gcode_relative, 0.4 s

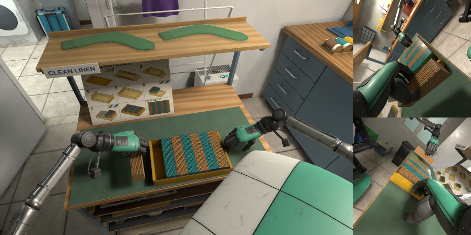R 440 -285 908, 4 20 -98, 14 97 20, 64, tips 15 7 125, 21 86 125, 4 86 125, -13 87 122, -28 89 109. L 500 133 986, 27 -18 -95, 12 98 -15, 37, tips 16 -16 124, 21 -69 125, 4 -69 125, -13 -64 122, -28 -65 109. Base. Camera 59 113 1643, 64 -21 -74, -30 -95 1

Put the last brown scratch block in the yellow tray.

T1 G91 G1 X0.0 Y0.0 Z0.0 A0.0 B0.0 C0.0 S64.1
T2 G91 G1 X-7.3 Y-65.1 Z1.8 A0.0 B-1.2 C-0.5 S22.4
